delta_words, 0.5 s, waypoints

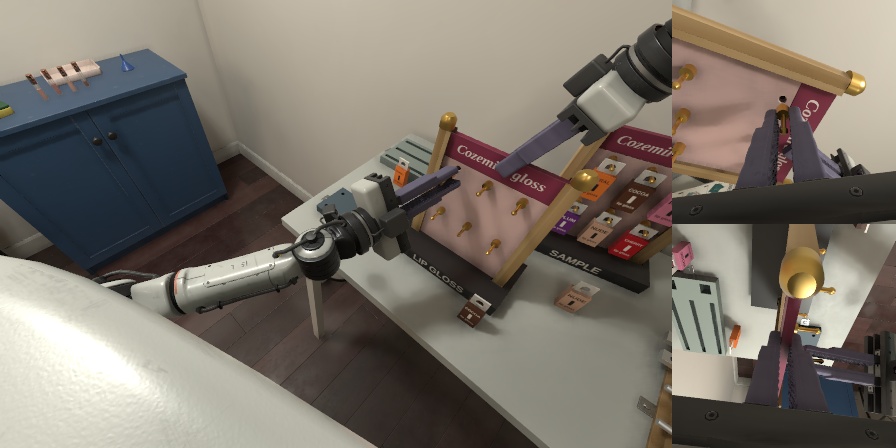R 268 286 371, -30 91 30, -71 0 -70, 9. L 191 329 388, 85 -13 51, -35 -87 35, 13. Base. Head 28 49. Camera 557, 0 75 66, 100 0 0

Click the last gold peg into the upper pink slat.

R right 0 close 9 L right 13 up 1 away 11 close 13 B500500500
